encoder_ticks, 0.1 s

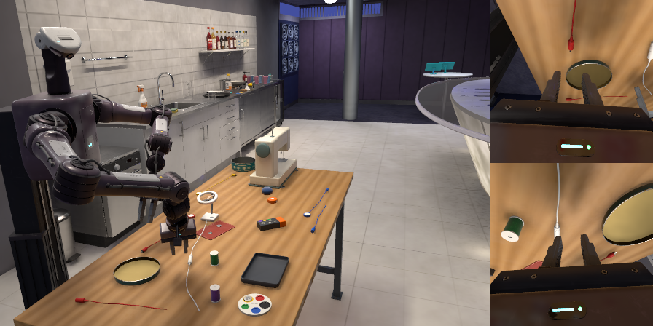R joints 66 60 -90 102 -60 4 30, 422 -196 880, -5 39 -92, -99 -14 0, 30. L joints 76 30 -100 116 -60 -3 52, 293 -28 927, -22 -37 -90, 86 -51 0, 34. Torso joints 802. Base. Camera 541 -1390 1531, 9 95 -29, 99 -10 -3
2799,2734,1028,3209,1365,2092,2388,30,2916,2386,912,3373,1369,2017,2634,34,802,0,0,2048

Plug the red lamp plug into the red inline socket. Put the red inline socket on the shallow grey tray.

2821,2802,1022,3266,1307,2138,2259,34,2905,2382,904,3360,1378,2007,2621,34,802,0,0,2048
